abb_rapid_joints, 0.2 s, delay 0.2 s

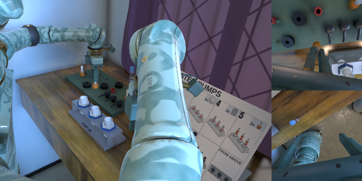R joints 125 53 -82 116 -117 134 -163, 441 -233 283, 0 0 -100, 0 -100 0, 110. L joints 82 70 -63 105 125 -120 71, 494 395 115, 0 0 -100, -5 -100 0, 11. Torso joints 200. Base. Camera 259 -546 614, 37 78 -50, 92 -39 8
T_ROB_R: MoveAbsJ [125.4,53.3,-82.4,116.0,-117.4,133.9,-163.0], vmax, fine, tool0;
T_ROB_R: g_MoveTo 110.0;
T_ROB_L: MoveAbsJ [82.3,70.2,-62.8,105.5,125.3,-120.3,71.3], vmax, fine, tool0;
T_ROB_L: g_MoveTo 10.6;
Set_torso [199.7];
Set_base [0.0,0.0,0.0];

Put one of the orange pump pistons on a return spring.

T_ROB_L: MoveAbsJ [95.1,59.2,-70.0,113.7,135.9,-128.4,96.7], vmax, fine, tool0;
T_ROB_L: g_MoveTo 0.0;
Set_base [0.0,-0.2,0.0];
